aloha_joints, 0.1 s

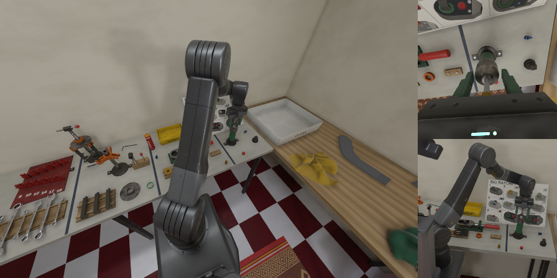R joints 40 45 70 0 64 141, 471 -417 165, 0 0 -100, -1 -100 0, 56. Torso joints 474. Camera -78 -32 719, 64 -25 -72, -36 -93 0
[0.693, 0.786, 1.230, 0.005, 1.117, 2.456, 0.51, 0.474]

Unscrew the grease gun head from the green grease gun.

[0.693, 0.786, 1.230, 0.005, 1.117, 2.454, 0.33, 0.474]
